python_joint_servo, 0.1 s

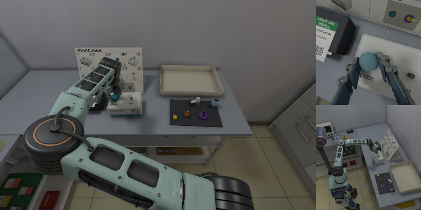R joints -81 73 -79 90 -89 -62 132, 562 397 118, 34 24 -91, 58 -81 1, 38. Torso joints 406. Head 1 49. Camera -2 137 690, 66 1 -75, 2 -100 0
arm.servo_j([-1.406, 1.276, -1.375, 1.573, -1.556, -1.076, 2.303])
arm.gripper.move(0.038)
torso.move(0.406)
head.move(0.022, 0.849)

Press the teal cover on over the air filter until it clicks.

arm.servo_j([-1.403, 1.275, -1.375, 1.571, -1.558, -1.077, 2.301])
arm.gripper.move(0.055)
